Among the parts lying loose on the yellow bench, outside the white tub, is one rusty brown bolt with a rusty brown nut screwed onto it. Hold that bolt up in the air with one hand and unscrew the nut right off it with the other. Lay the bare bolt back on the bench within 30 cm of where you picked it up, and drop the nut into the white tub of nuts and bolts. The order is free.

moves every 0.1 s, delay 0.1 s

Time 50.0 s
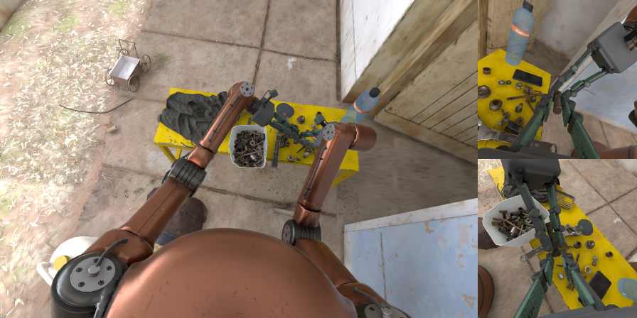C568 R565704353468585542547476585020e552695259 L556703358583543465489452413021e461673301

hold
hold
L500499500
hold
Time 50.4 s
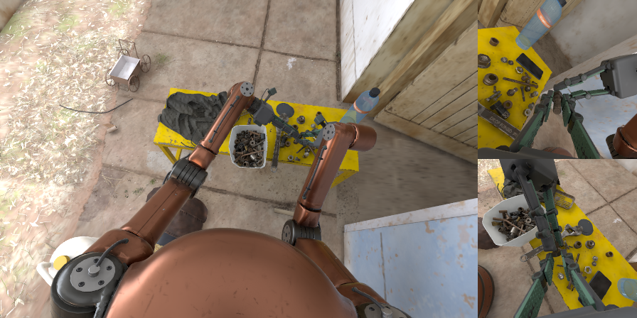C568 R565704353468585542547476585020e552694259 L556703358583543465500437422021e461672300

hold
L500499500500500500510
hold
hold
hold
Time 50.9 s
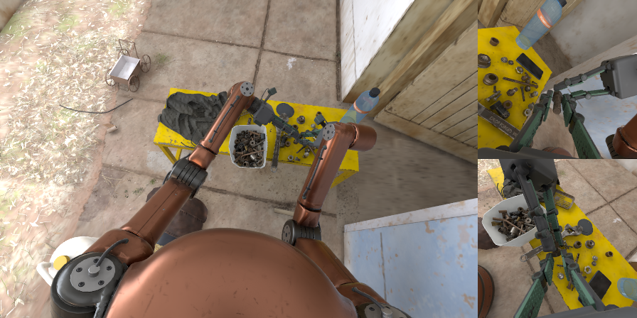C568 R565704353468585542547476585020e552694259 L556703358583543465500437422031e461672300

L500500500511505495500
L500500500531515487500
L500500499550525479500
L499499499562532474500
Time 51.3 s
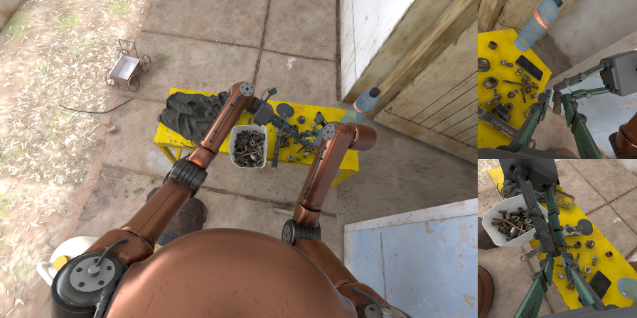C568 R565704353468585542547476585020e552694259 L556703358584543466491450414031e460673300

L500500499566535472500
L500499500568535471500
L500499500569536471500
L499500500569535471500
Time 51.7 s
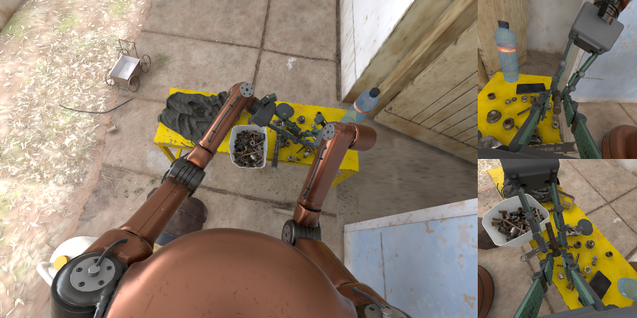C568 R565704353468585542547476585020e552694259 L556703358584543466454522414031e459672301

L499500500569536471500
L500499500568536471500
L500499500569536471500
L500499500569536471500
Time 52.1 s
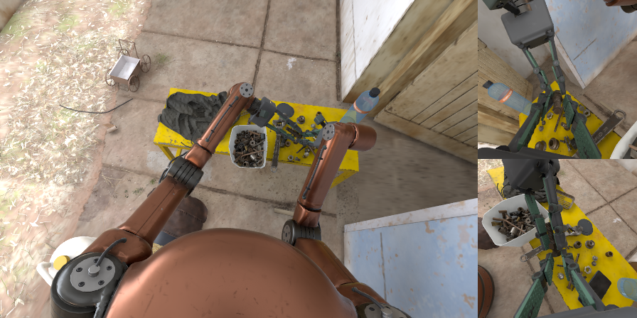C568 R565704353468585542547476585020e552694259 L556703358584543466448581474031e457672302

L500500500569536471500
L500500500569536471500
L500500499569536471500
L500500499568536471500
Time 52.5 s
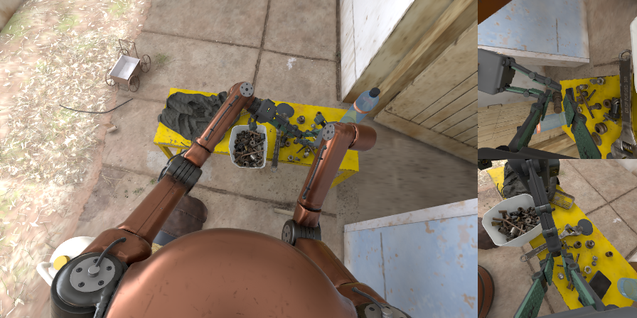C568 R565704353468585542547476585020e552694259 L556703358583543466479582553031e456671303

L500499499568536471500
L500499500568535471500
L500499500569535471500
L499499500569535470500
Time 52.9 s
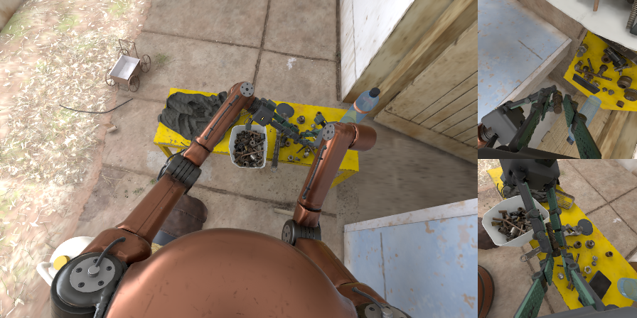C568 R565704353468585542547476585020e552694259 L556703358583543465526525593031e456671303

L499500500569536471500
L499500500569536471500
L500500500569536471500
L500499500569536471500
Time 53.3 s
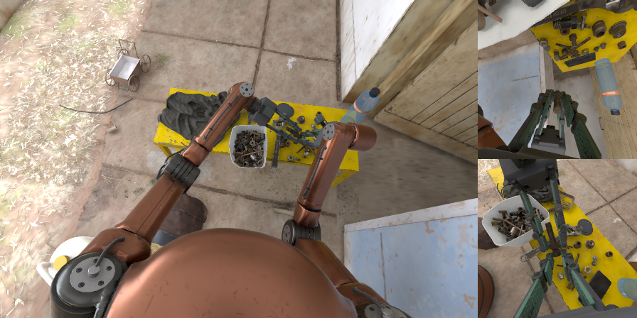C568 R565704353468585542547476585020e552694259 L556703358583543465554450568031e455670304

L500499499558530475500
L500499499539520484500
hold
hold
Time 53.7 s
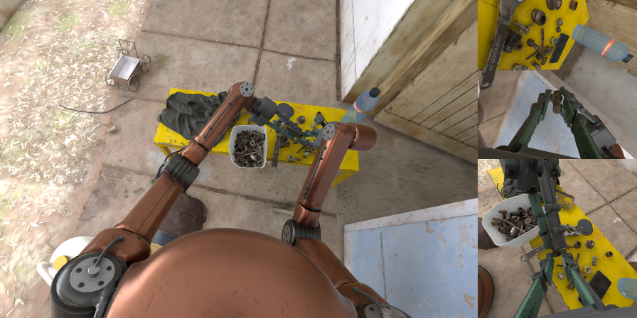C568 R565704353468585542547476585020e552694259 L556703358583543466549414510031e454670304

L500500500502501499500
hold
hold
hold
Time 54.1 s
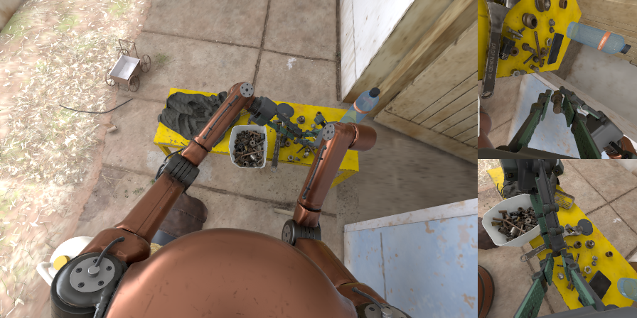C568 R565704353468585542547476585020e552694259 L556703358583543466548413506031e454670304

L500499500500500500486
hold
hold
hold
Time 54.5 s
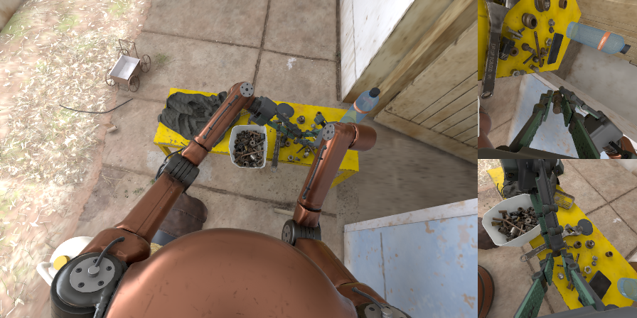C568 R565704353468585542547476585020e552694259 L556703358583543466548413506021e454670304

hold
hold
L500500499489494505500
L500500499470484513500
L500500499451474521500
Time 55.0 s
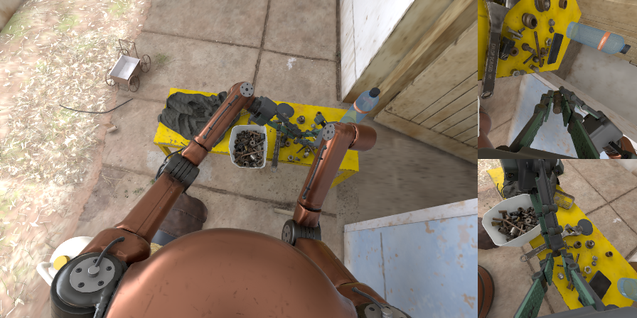C568 R565704353468585542547476585020e552694259 L556703358583544466550414511021e455670304

L500499500439468526500
L500499500434466528500e500499500
L500499500432465528500
L500499500431464529500
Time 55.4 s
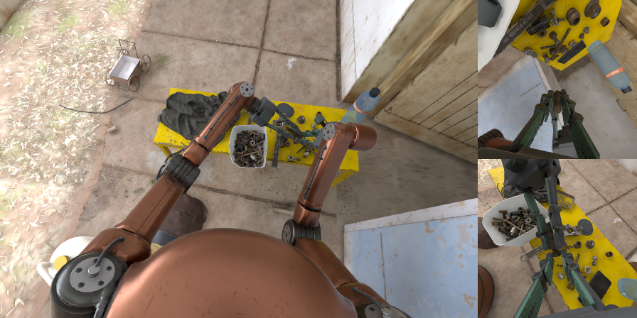C568 R565704353468585542547476585020e552694259 L555703358583544465554454571021e455670304

L500499500431464529500
L500499500431464529500
L500499500432464529500
L500499500432464529500
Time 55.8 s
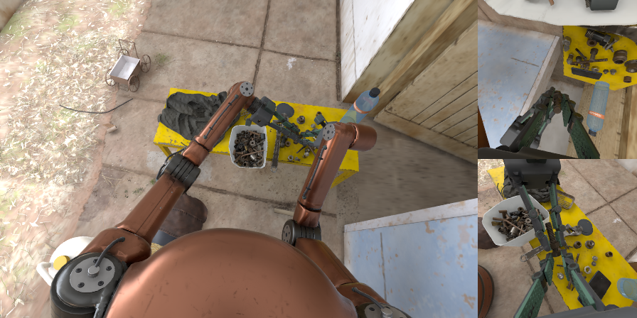C568 R565704353468585542547476585020e552694259 L555703358583543465523530592021e456671304

L500499500432464529500
L500499500431463529500
L500500500431463529500
L500500500431464529500
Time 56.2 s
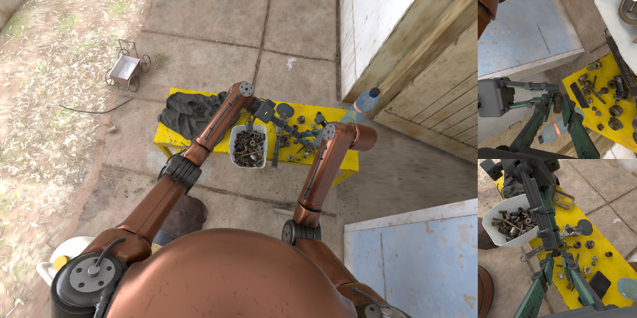C568 R565704353468585542547476585020e552694259 L555702358583543465477584548021e456672303

L500500500431464529500
L500500500431464529500
L500499500432464530500e501501498
L500499500432464529500
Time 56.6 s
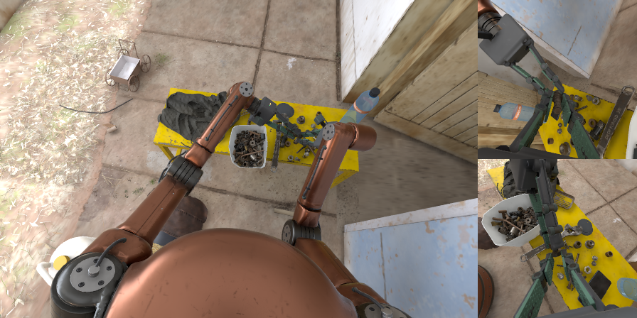C568 R565704353468585542547476585020e552694259 L555702358583543465447579469021e458672302

L500500500432464529500
L500500500431464529500
L500500500431464529500
L500500500431464529500
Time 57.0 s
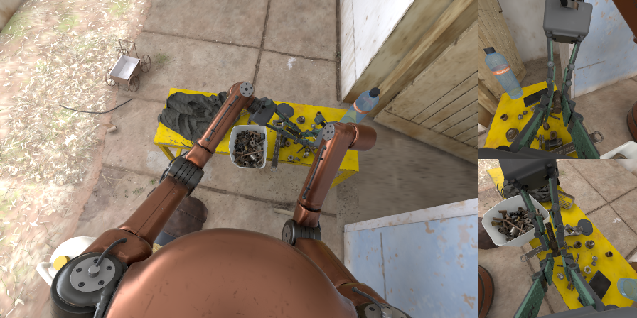C568 R565704353468585542547476585020e552694259 L555703358583543465455517412021e459672301

L500499500432464530500
L500499500442469525500
L500500500462479517500
hold
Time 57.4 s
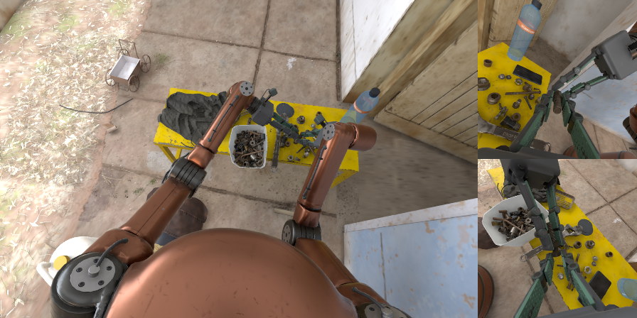C568 R565704353468585542547476585020e552694259 L555702359583543465493446416021e461672301

L500500500493496503500
hold
hold
hold
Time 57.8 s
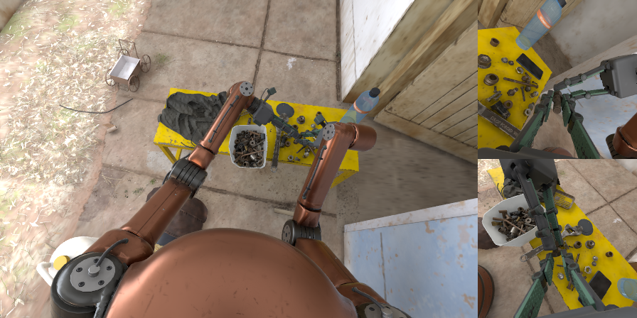C568 R565704353468585542547476585020e552694259 L555703359583543465500437422021e461672300

L500499499500500500510
hold
hold
hold
